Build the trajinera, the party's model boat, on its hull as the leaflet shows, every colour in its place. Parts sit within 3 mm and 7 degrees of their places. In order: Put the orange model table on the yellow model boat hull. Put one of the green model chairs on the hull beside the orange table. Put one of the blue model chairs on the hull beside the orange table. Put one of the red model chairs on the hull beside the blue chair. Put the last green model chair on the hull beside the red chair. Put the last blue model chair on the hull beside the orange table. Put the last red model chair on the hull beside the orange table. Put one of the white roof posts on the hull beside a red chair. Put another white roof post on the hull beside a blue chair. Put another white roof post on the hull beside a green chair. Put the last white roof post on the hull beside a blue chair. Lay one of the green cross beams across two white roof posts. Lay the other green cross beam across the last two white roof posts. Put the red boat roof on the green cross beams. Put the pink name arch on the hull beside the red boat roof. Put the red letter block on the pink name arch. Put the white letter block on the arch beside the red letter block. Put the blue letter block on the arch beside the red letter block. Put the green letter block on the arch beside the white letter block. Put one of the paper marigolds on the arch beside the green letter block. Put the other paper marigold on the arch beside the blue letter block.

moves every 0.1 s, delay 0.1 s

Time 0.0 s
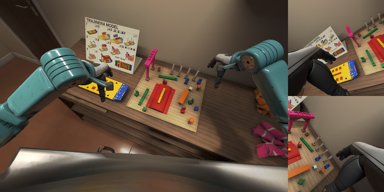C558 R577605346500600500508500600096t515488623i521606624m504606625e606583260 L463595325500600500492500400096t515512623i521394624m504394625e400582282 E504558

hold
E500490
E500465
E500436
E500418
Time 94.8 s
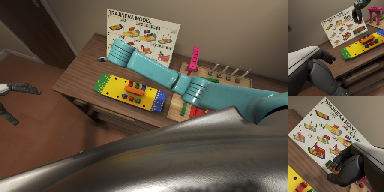C563 R487613355501600508526492596017t515531624i521562625m504563625e544590300 L395601295529596492472500404096t515512623i521394624m504394625e380575208 E483563

R533455506500492500500
R538459507499490500500
R543463507499489499500
R546466508499489499500e541487510
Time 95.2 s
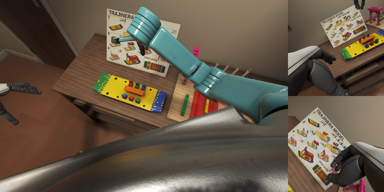C563 R502594357500600508513492599017t515531624i522562625m504563625e556586306 L395601295529596492472500404096t515512623i521394624m504394625e380575208 E483563

R547469509499490500500e543486507
R549472509499490500500
R550474509499491500500
R551476509499493500500
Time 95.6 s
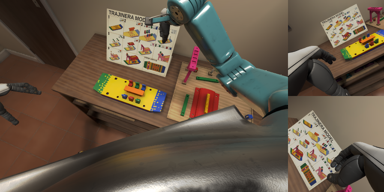C563 R522581361499600507498493600017t515531624i522562625m504563625e573580308 L395601295529596492472500404096t515512623i521394624m504394625e380575208 E483563

R552479510500494499500
R554483510500495499500e548478490
R555486510499497500500e548476486
R556490510
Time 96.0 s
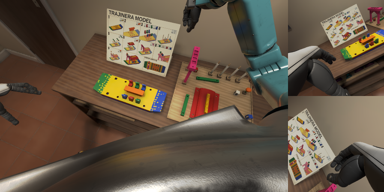C563 R544573364499600506489493599017t515531624i522562625m504563625e591574305 L395601295529595492472500404096t515512623i521394624m504394625e380575208 E483563

R556493510499501500500
R556498510499503499500
R556503510499505499500
R555509510500507499500
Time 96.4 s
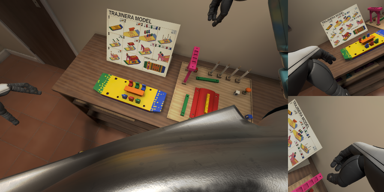C563 R568571368499600505491495600017t515531624i522562625m504563625e606568297 L395602295529596492472500404096t515512623i521394624m504394625e380575208 E483563

R553514509500508500500
R549523509500508500500
R544531508500507499500
R537538506499506499500
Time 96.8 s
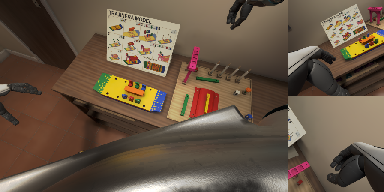C563 R590579372499600505502496600017t515531624i521562625m504563625e612567288 L395601295529596492472500404096t515512623i521394624m504394625e380575208 E483563

R530542505499505499500
R523546504500504499500
R517548503500503500500
R512548502500502500500
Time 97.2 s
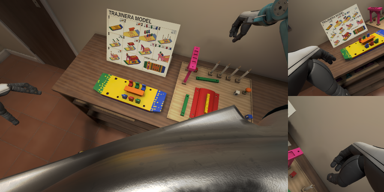C563 R602597374500600503508497600017t515531624i522562625m504563625e612573282 L395601295528596492472500404096t515512623i521394624m504394625e380575208 E483563

R509548502500502499500
R507548501
R504547501501501500500
R502540500
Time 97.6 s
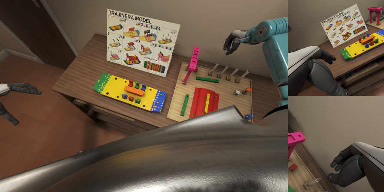C563 R606617374501600503511497599017t515531624i522562625m504563625e608580278 L395601295528596492472500404096t515512623i521394624m504394625e380575208 E483563

R501530500
R500517500
hold
R500500500
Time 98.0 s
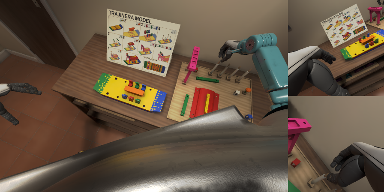C563 R606628374500600504511496599017t515531624i522562625m504563625e605584276 L395601295528596492472500404096t515512623i521394624m504394625e380575208 E483563

hold
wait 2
R500509500t500497500i500503500m500503500
R500519501t500495500i500505500m500505500
R500525501
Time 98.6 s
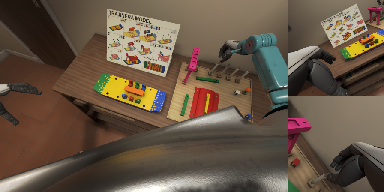C563 R606629374500600504511496599018t515530624i522563625m504563625e605584276 L395601295528596492472500404096t515512623i521394624m504394625e380575208 E483563

R500525500
R500523500
R500520500
R500513500
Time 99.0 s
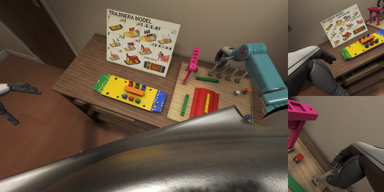C563 R606639375500600504511496599026t515526624i522567625m504568625e602586277 L395601295528596492472500404096t515512623i521394624m504394625e380575208 E483563

hold
R500500500
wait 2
Rt500504501i500496500m499496501
hold
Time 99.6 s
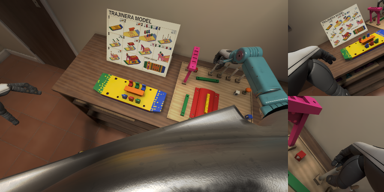C563 R606642375500600504511496599027t515526624i522567625m504568625e601587277 L395601295528596492472500404096t515512623i521394624m504394625e380575208 E483563

Rt500505501m500496501
Rt501507500i500496500m500496500
Rt501508499i500496500m500495500
Ri500496500m500495499
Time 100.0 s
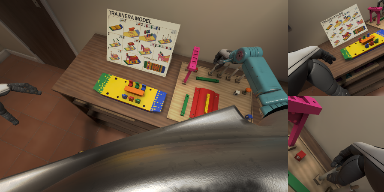C563 R606642375500600504511496599017t515531625i522563625m504563627e601587277 L395601295528596492472500404096t515512623i521394624m504394625e380575208 E483563

Ri500496500m501494499
Ri500496500
Rt500501500i500496500m500497499
Rt500503500m500496499
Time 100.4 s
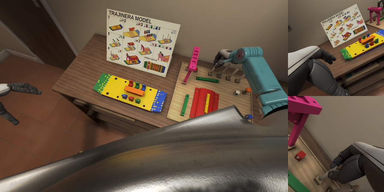C563 R606642375500600504511496599006t516537624i522558625m504557626e601587277 L395601295528596492472500404096t515512623i521394624m504394625e380575208 E483563

Rt500505500i499496500m500495498
Rt499507499m500495498
Rt499508498i499496499m500495497
R500494500t498506498
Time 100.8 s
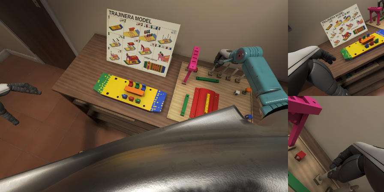C563 R606642375500600504511496599004t516537625i521556626m504556626e601587277 L395601295528596492472500404096t515512623i521394624m504394625e380575208 E483563

R500482500t498504498i499500499
R500467500
R498455500
R496448500t499502499i501499500m501501501
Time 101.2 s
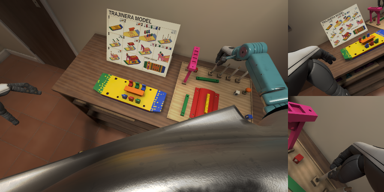C563 R606635375500600504511496599004t515536625i520557626m504555625e603586276 L395601295528596492472500404096t515512623i521394624m504394625e380575208 E483563

R493444501t499504499i501498500m501502501
R487444501t499505498i501497499m501502501
R481446502t499507498i501496499m501500500
R473452502499500500500t500507498i501495498m500497499
